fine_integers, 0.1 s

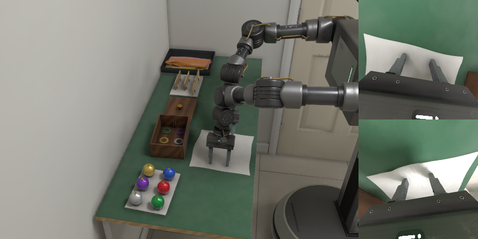R 568 -25 16, 6 30 -95, -98 20 0, 53. L 602 150 16, 6 30 -95, 98 -19 0, 60. Base. Camera 674 1293 1120, 6 -79 -61, -100 -5 -4
56790,-2548,1568,-18307,22307,2892,5298,60168,15008,1570,-22565,-18586,-3554,5968,0,0,0

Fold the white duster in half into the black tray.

56851,-2511,1171,-18302,22330,2883,4926,60269,15183,1201,-22537,-18570,-3555,5168,5,0,-3
